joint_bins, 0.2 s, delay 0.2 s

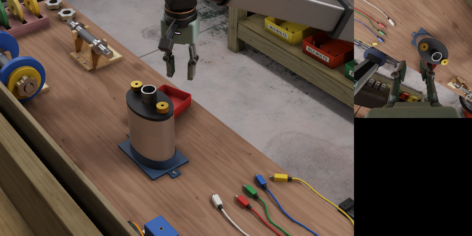R joints 24 112 247 247 0 -112 118, 857 -360 280, 0 0 -100, 61 -79 0, 34. Torso joints 598. Camera 1491 504 1011, -45 -63 -63, -80 60 -2

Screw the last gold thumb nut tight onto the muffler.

128 128 128 128 128 128 128 91 128
